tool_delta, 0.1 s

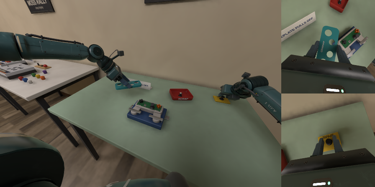R 524 353 471, 25 75 62, 92 1 -38, 30. L -70 256 460, 61 78 17, 27 0 -96, 56. Base. Head 18 35. Camera 390, 0 58 81, 100 0 0

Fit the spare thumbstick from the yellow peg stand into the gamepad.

R500500500500500500470 L500500500500500500490 B500500500
